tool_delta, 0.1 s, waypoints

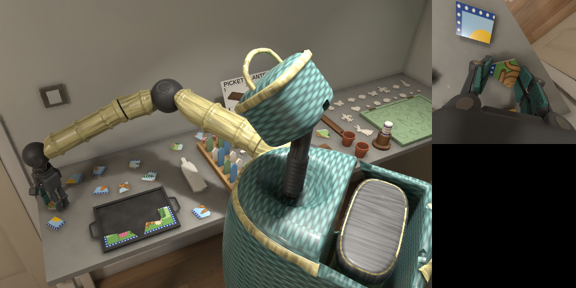R -605 1031 933, 0 100 0, -86 0 51, 54. Base. Camera 1057, 0 63 78, 100 1 0

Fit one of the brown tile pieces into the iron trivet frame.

R496476472500500500492 B501500500
